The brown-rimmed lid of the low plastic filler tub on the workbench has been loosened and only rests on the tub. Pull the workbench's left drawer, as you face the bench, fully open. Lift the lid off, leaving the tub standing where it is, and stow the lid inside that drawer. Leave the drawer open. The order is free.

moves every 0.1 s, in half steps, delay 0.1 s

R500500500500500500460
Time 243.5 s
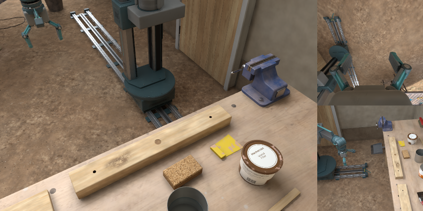C544 R393624461500600500413500450096e403575483

R508504499499502498460
R520512496500504494460
R541526494498508486460
R561538490496512480462
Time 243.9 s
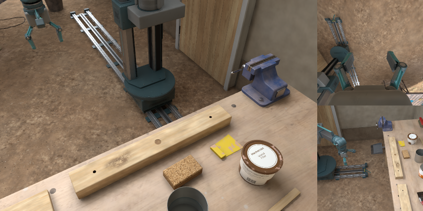C544 R396625461503600500412503452074e404577483

R582552488495518472500
R600562485495522465500
R610570483493524462500
R614572484492526460500
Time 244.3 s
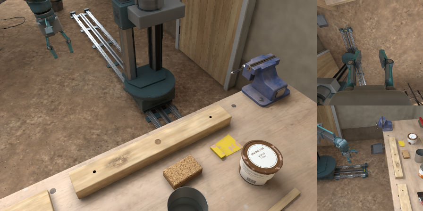C544 R411635458521598495409517462048e409587483

R616570483492526460500
R616570483494526459500
R615570481493526457500
R615572481493526457500
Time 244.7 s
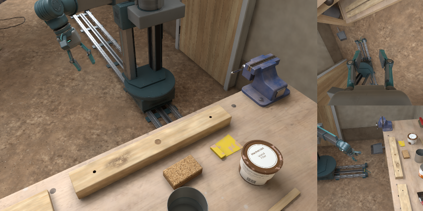C544 R431647456541590487411537475048e416602486

R618572482492526458500
R618572482492526460500
R615572481492526460500
R615570481492526460500
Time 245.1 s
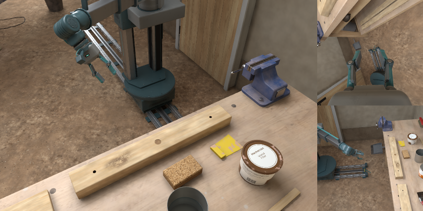C544 R451660453559577476419557486048e425619490

R615570481492526460500
R614570482492526460500
R614570482492526458500
R614570482492526458500
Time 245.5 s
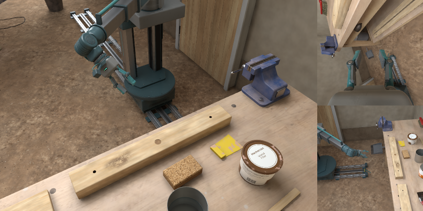C544 R470672450571561464433574495048e437638494

R614572482492526460500
R613572480492526460500
R613572480492526460500
R613570480492526460500
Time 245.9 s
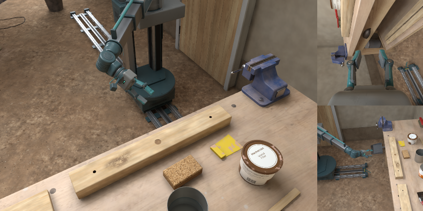C544 R490684446577541451453588500048e451658499

R614570482492526460500
R612572483492526460500
R611572481492526460500
R609572482493526462500
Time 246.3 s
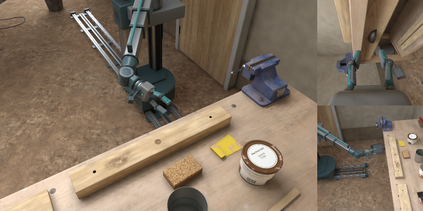C544 R509696443576520438475597502048e468679503

R603568482494524464500
R592560487495522467500
R573548490496518474500
R553536493499514481500
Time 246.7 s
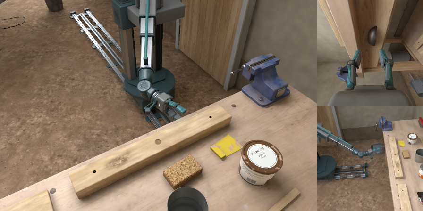C544 R525706441569504428495600500048e486696506

R533522495500508489500
R516510498500504494500
hold
hold
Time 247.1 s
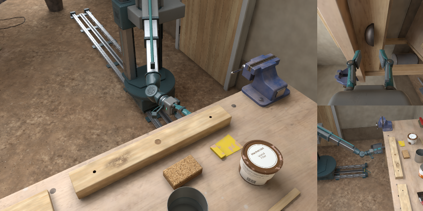C544 R530709440567500425500600500048e491700506

hold
R501500497
R509500490
R517498478
R531498464
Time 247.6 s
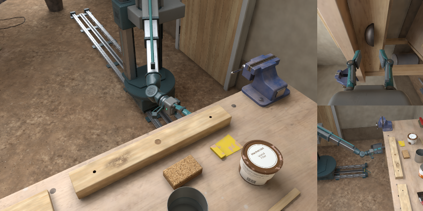C544 R530709439567500425500600500048e492700505

R540496449
R544496443
R541496442
R537498448
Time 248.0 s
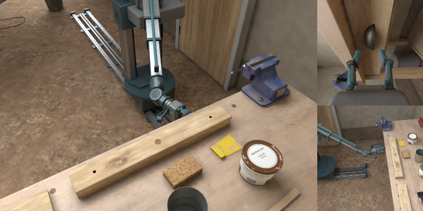C544 R537708431567500425500600500048e498700496

R532498452
R526500457
R521500466
R513500478
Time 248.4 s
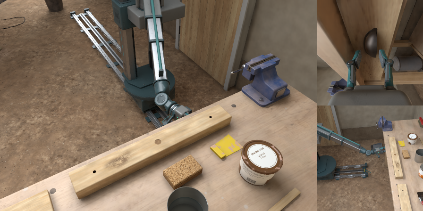C544 R542708423567500425500600500048e502700489

hold
hold
R500500500500500500460
R501500502500500500460
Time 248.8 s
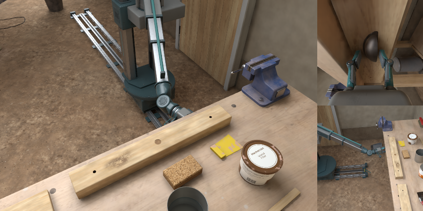C544 R543708421567500425500600500048e503700487

R500500500500500500460
R500500500500500500460
R500498500500500500466
hold
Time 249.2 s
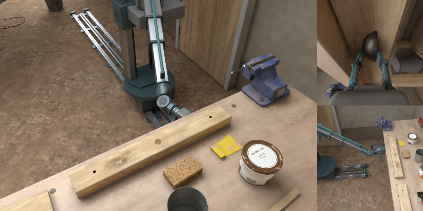C544 R543708421567500425500600500032e503700487

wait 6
R500496500
R500494500
hold
hold
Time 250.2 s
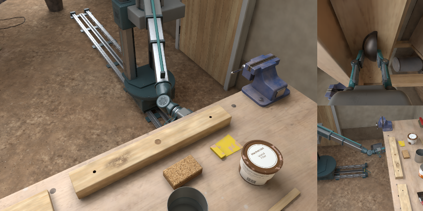C544 R543708421567501425500600501032e503700488

R494494511
R485494526
R473494550
R457494576
R445494598
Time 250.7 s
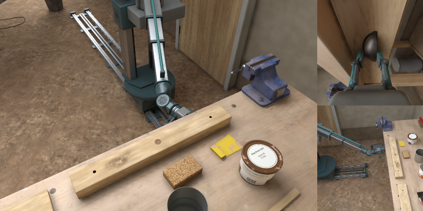C544 R541708424566501425500600501032e500700493

R436494614
R431494623
R428494626
R428494626
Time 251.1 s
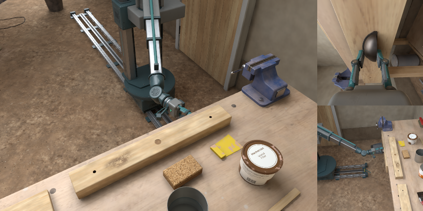C544 R532708442566501425500600501032e491699511

R428494626
R430494626
R429494624
R429494624
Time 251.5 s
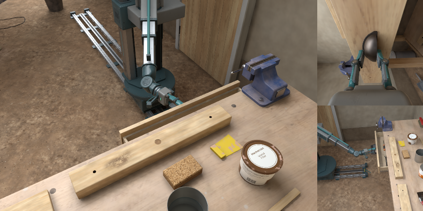C544 R520708461566500425500600501032e481698530

R428494626
R428494626
R429494624
R433494618
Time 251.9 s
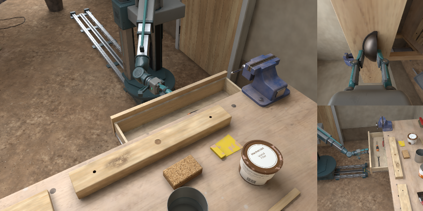C544 R509708481567500425500600500032e472697549

R440494607
R450494589
R460494570
R469494556
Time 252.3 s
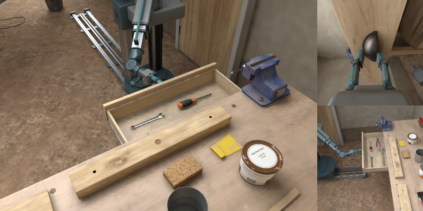C544 R500708497567500425500600500032e465696563

R474494547
R476494542
R480494536
R485494526
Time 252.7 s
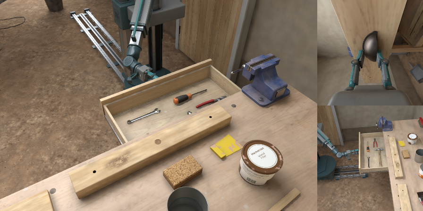C544 R496708504567500425500600500032e463696569

hold
hold
R493494514500498500520
hold
hold
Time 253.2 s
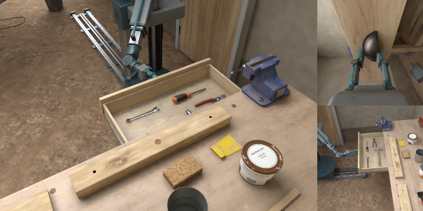C544 R495708505566500425500600500032e462696569

hold
R497502503500500500500
hold
R499500503
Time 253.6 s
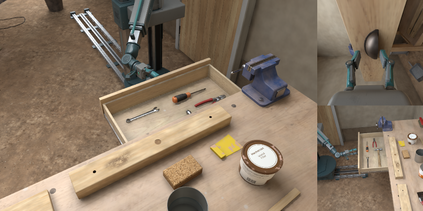C544 R494707507567500425500600500052e462695571

R494500513
R486500525
R482500531
R480500532
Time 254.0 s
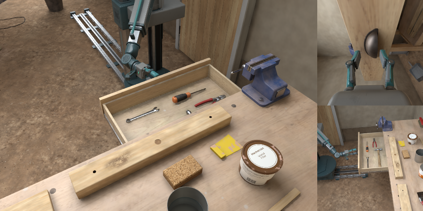C544 R493707509567500425500600500052e460695573

R487500522
hold
hold
hold
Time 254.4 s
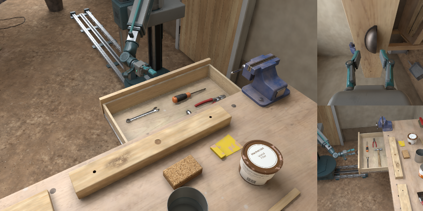C544 R491707513567500425500600500052e459695576

hold
hold
R498502501
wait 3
R499486498
R497468497
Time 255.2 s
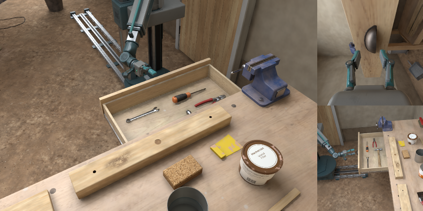C544 R491708513567500425500600500052e459695576

R491440495501500502500
R486416493503500501500
R485392484503500503500
R486378476503500503470
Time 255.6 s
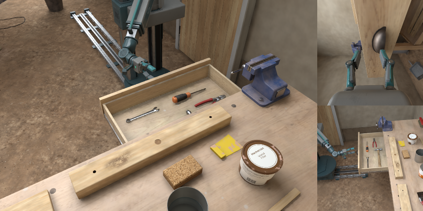C544 R489697512567501426499600501052e458684576

R493374457503500503500
R502378441
R514392417503500501500
R524408400503500503500
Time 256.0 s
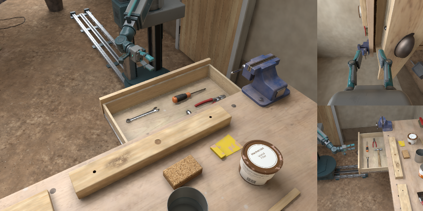C544 R488676504567505426497600504032e457666568

R535430384
R542450375503500503500
R547464371
R548472368503502501500
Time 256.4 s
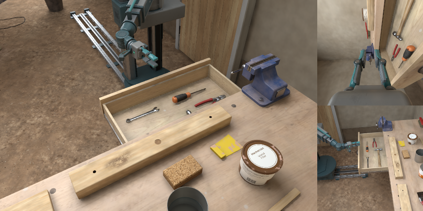C544 R494665485567508426495600506022e462657548

R548474368501502502500
R551476369503500503500
R548476368503500503500
R550476368503500503500
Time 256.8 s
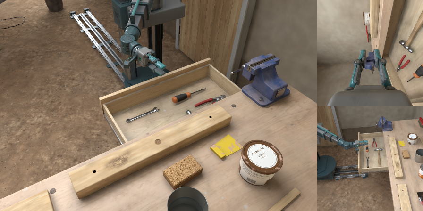C544 R503660462567510426493599508022e469652526

R551478369
R551476369503500503500
R551478371
R553480370503500503500
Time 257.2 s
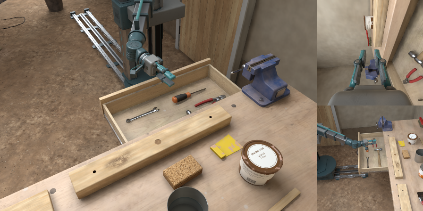C544 R511656440567512426492599509022e476648504

R558484371
R563484373502502504500
R569490377
R575494381
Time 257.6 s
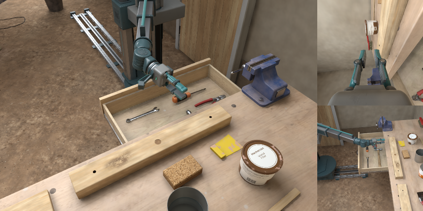C544 R521653418566515426490599511022e485645483

R580500383502500499500
R585502386
R589506390
R591508394
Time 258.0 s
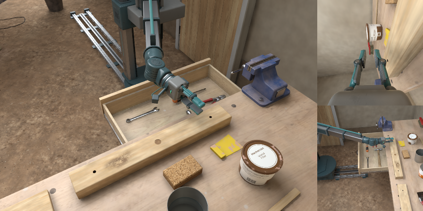C544 R535653398566515427490599512022e498645463

R583510406
R573508419
R555506439
R538504456
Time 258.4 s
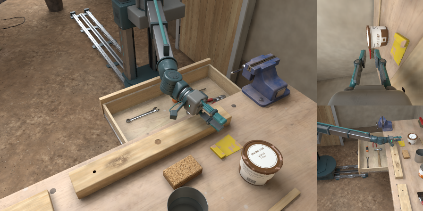C544 R549655382566515427490599512022e510646448

R521502476
R509500490
hold
hold
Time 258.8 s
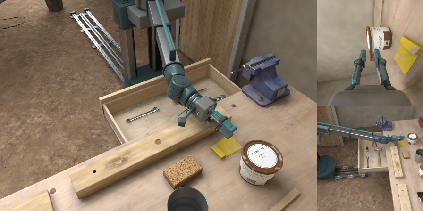C544 R553655378566515426490599512022e512646445

hold
R509504490
R518508482
R529512471
R533512465
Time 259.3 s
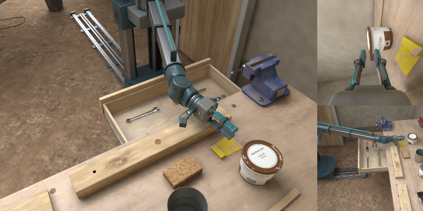C544 R555656376566515426490599512022e514647443

R532508468
R527504472
R521502476
R516500481
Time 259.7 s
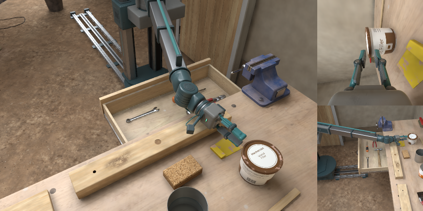C544 R560657372566515426490599512022e518648438

R510500487
R506500493
hold
hold
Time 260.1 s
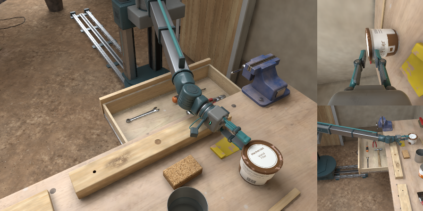C544 R562657369566515426490599512022e520648436

hold
R500500500501500502478
hold
hold
hold
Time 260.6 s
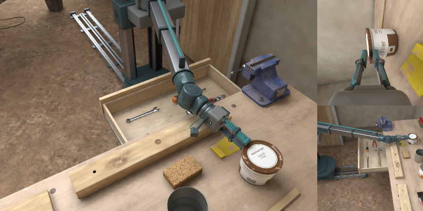C544 R562657369566516426490599512009e520648436

hold
hold
R500496500
R500488500
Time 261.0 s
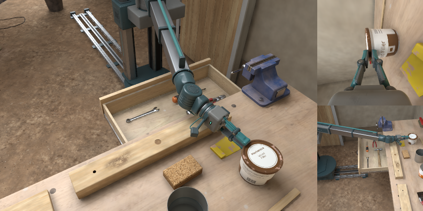C544 R562657369566516426489599512008e520648436

R500480500
R498474501
R497470503
R493466509
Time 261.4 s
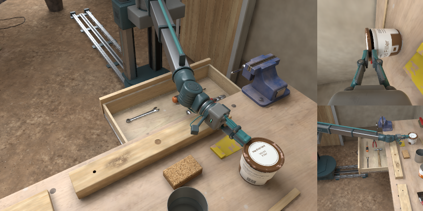C544 R562653369566516426489599512008e520644436

R490466513
R490468513
R490476508
R495486504
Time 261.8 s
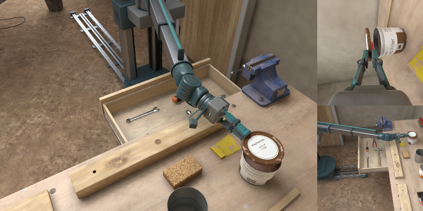C544 R560648371566516426489599512008e519639438

hold
hold
hold
R490500513500496500500
R480500525499492503500
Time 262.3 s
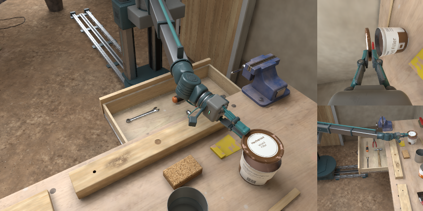C544 R560647372566516427489599512008e518639438

R463500547500486506500
R449498566501480508500
R435498585503474512500
R423498596505470511500
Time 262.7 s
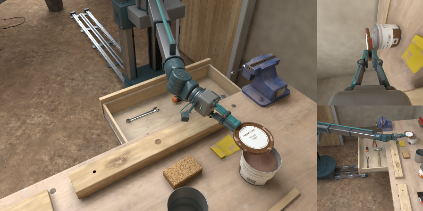C544 R552647381572519434484598511008e508637444

R415500606505466513500
R413500611503464514500
R413500611504464516500
R411498612504464516500
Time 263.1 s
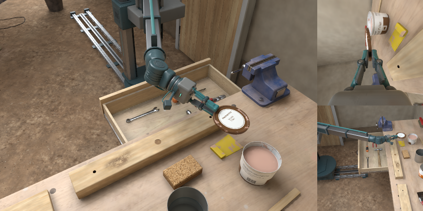C544 R537647400582527449474596509008e490633453

R413500611504464516500
R413504611503464514500
R413514611504464516500
R415524610504462516500
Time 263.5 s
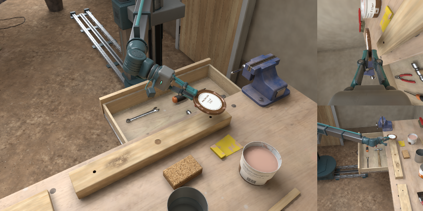C544 R522648418588535467465593505008e474630462

R420544606505460517500
R426562599505458517500
R437584588505456517500
R444602579507458517500
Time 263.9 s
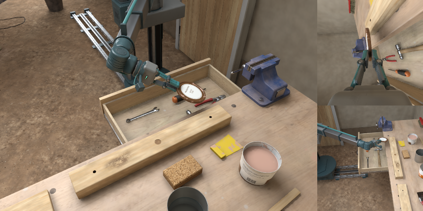C544 R509657435589544489455589497008e462633467

R455618566507460517500
R464626556504462516500
R470632549504464516500
R475630545504464516500
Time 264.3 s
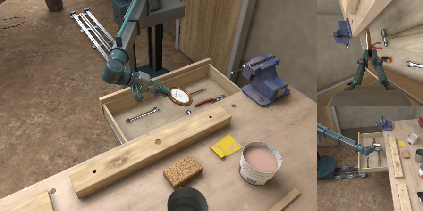C544 R503677446585552510449585489008e458647465

R477622539503468514500
R481612534503472514500
R485592526502480510500
R490578517500486506500
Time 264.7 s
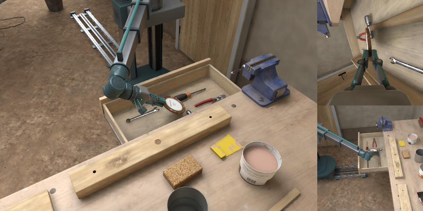C544 R499697452578557525445582482008e458662463

R495564509502492504500
R498558505501496502500
R499550503
R498544501
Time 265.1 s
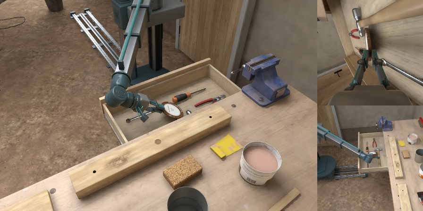C544 R498707453577558528446582480009e458671462

R500532500
hold
hold
hold
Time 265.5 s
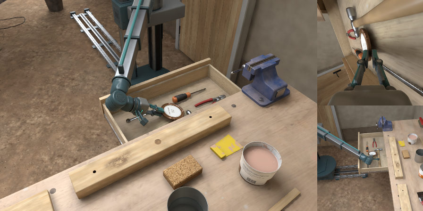C544 R498711453577558528446582480009e458674462

hold
R503502501499500503511
hold
hold
hold
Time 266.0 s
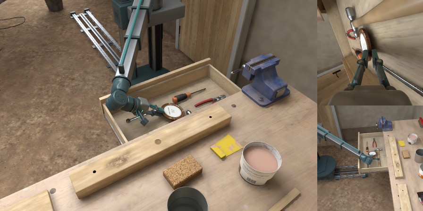C544 R498711453576559528445581480018e458674462

hold
R499506498
R499512498
R495514498
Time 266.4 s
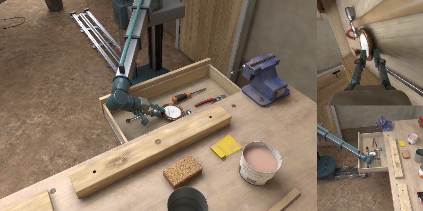C544 R498711453576559528445581480020e458674462

R490510496
R483498494
R481486495
R483462494500502500500
